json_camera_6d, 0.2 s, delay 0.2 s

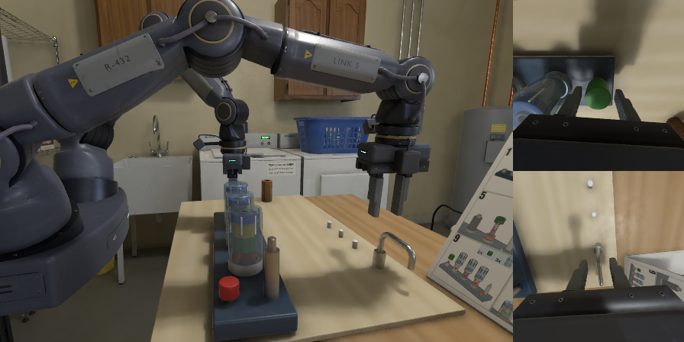R 237 69 492, -1 97 24, 98 -3 18, 36. L -61 71 715, 0 98 17, -6 -17 98, 55. Base. Camera 280, 0 -99 -17
{"right": {"position": [0.237, 0.069, 0.492], "rotation": [-0.181, -0.236, 0.955, 0.983, -0.032, 0.178], "gripper": 0.036}, "left": {"position": [-0.061, 0.071, 0.715], "rotation": [-0.998, 0.014, -0.061, -0.062, -0.173, 0.983], "gripper": 0.055}, "base": [0.000, 0.000, 0.000]}

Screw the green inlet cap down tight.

{"right": {"position": [0.237, 0.069, 0.492], "rotation": [-0.181, -0.236, 0.955, 0.983, -0.032, 0.178], "gripper": 0.036}, "left": {"position": [-0.061, 0.071, 0.716], "rotation": [-0.527, 0.148, -0.837, -0.850, -0.092, 0.519], "gripper": 0.055}, "base": [0.000, 0.000, 0.000]}
